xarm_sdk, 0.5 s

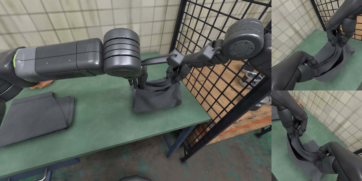R 413 -213 1046, -6 13 -99, 90 44 0, 0, tips 16 52 122, 22 66 126, 4 66 125, -13 61 121, -28 62 109. L 400 -86 1046, -3 -13 -99, -97 24 0, 0, tips 16 -52 123, 21 -68 126, 3 -65 125, -12 -56 121, -27 -61 110. Base. Head -9 43. Camera 106 -15 1353, 68 -11 -73, -15 -99 1
right.set_servo_cartesian([412.9, -212.8, 1046.4, -179.9, -8.2, 116.0])
right.set_gripper_position(0)
right.move_thumb(15.6, 51.7, 121.7)
right.move_index(22.3, 66.1, 126.0)
right.move_middle(4.1, 66.1, 124.8)
right.move_ring(-13.1, 60.7, 121.4)
right.move_little(-27.5, 61.9, 109.0)
left.set_servo_cartesian([400.4, -86.0, 1046.2, -179.9, -7.8, -104.1])
left.set_gripper_position(2)
left.move_thumb(15.9, -51.6, 123.0)
left.move_index(20.6, -68.1, 126.0)
left.move_middle(3.4, -65.4, 125.5)
left.move_ring(-12.1, -55.9, 120.6)
left.move_little(-27.2, -61.1, 109.6)
base.move(0.0, 0.0, 0.0)
head.move(-8.5, 42.9)

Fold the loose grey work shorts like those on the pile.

right.set_servo_cartesian([458.6, -206.0, 1042.2, -180.0, -8.1, 115.9])
right.set_gripper_position(1)
right.move_thumb(20.0, 79.6, 103.7)
right.move_index(20.2, 42.2, 117.2)
right.move_middle(4.5, 56.5, 121.1)
right.move_ring(-13.0, 60.3, 121.2)
right.move_little(-27.0, 61.5, 108.9)
left.set_servo_cartesian([445.8, -79.2, 1042.0, -179.8, -8.1, -104.1])
left.set_gripper_position(0)
left.move_thumb(20.0, -83.9, 103.6)
left.move_index(19.8, -43.3, 117.7)
left.move_middle(4.6, -53.9, 121.2)
left.move_ring(-12.5, -55.5, 120.5)
left.move_little(-27.1, -61.1, 109.6)
base.move(-0.1, -0.1, 0.0)
head.move(-8.4, 42.9)
